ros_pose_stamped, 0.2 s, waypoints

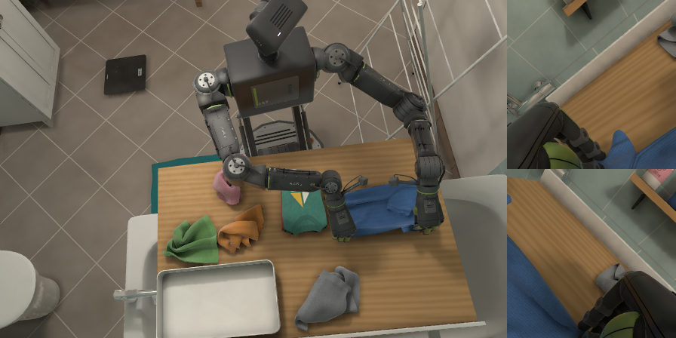R 592 127 898, 15 2 -99, 98 11 15, 0, tips 14 38 125, 21 51 126, 2 49 126, -13 46 122, -27 49 109. L 626 349 935, 14 -2 -99, -98 11 -15, 0, tips 13 -39 125, 22 -51 126, 5 -51 125, -13 -47 121, -28 -49 109. Base. Camera 853 -96 2248, -39 -3 -92, 20 97 -11
right_pose: {position: {x: 0.5919, y: 0.1269, z: 0.8977}, orientation: {x: 0.665, y: 0.743, z: 0.057, w: 0.048}}
right_gripper: {position: 0.0000}
right_thumb: {thumb_x: 0.0144, thumb_y: 0.0379, thumb_z: 0.1249}
right_index: {index_x: 0.0207, index_y: 0.0508, index_z: 0.1258}
right_middle: {middle_x: 0.0024, middle_y: 0.0490, middle_z: 0.1262}
right_ring: {ring_x: -0.0129, ring_y: 0.0465, ring_z: 0.1216}
right_little: {little_x: -0.0272, little_y: 0.0486, little_z: 0.1095}
left_pose: {position: {x: 0.6263, y: 0.3492, z: 0.9349}, orientation: {x: -0.663, y: 0.745, z: -0.056, w: 0.048}}
left_gripper: {position: 0.0000}
left_thumb: {thumb_x: 0.0135, thumb_y: -0.0391, thumb_z: 0.1250}
left_index: {index_x: 0.0219, index_y: -0.0508, index_z: 0.1258}
left_middle: {middle_x: 0.0050, middle_y: -0.0512, middle_z: 0.1252}
left_ring: {ring_x: -0.0127, ring_y: -0.0472, ring_z: 0.1215}
left_little: {little_x: -0.0280, little_y: -0.0493, little_z: 0.1091}
base: {forward: 0.0000, left: 0.0000, turn_left: 0.000}

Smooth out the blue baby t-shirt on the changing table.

right_pose: {position: {x: 0.5892, y: 0.1270, z: 0.8973}, orientation: {x: 0.667, y: 0.740, z: 0.065, w: 0.059}}
right_thumb: {thumb_x: 0.0209, thumb_y: 0.0788, thumb_z: 0.1023}
right_index: {index_x: 0.0188, index_y: 0.0268, index_z: 0.1138}
right_middle: {middle_x: 0.0055, middle_y: 0.0359, middle_z: 0.1186}
right_ring: {ring_x: -0.0128, ring_y: 0.0464, ring_z: 0.1216}
right_little: {little_x: -0.0271, little_y: 0.0486, little_z: 0.1095}
left_pose: {position: {x: 0.6177, y: 0.3492, z: 0.9366}, orientation: {x: -0.668, y: 0.740, z: -0.054, w: 0.045}}
left_gripper: {position: 0.0004}
left_thumb: {thumb_x: 0.0205, thumb_y: -0.0807, thumb_z: 0.1015}
left_index: {index_x: 0.0179, index_y: -0.0272, index_z: 0.1136}
left_middle: {middle_x: 0.0048, middle_y: -0.0409, middle_z: 0.1198}
left_ring: {ring_x: -0.0126, ring_y: -0.0473, ring_z: 0.1211}
left_little: {little_x: -0.0279, little_y: -0.0492, little_z: 0.1091}
base: {forward: -0.0001, left: -0.0001, turn_left: 0.000}
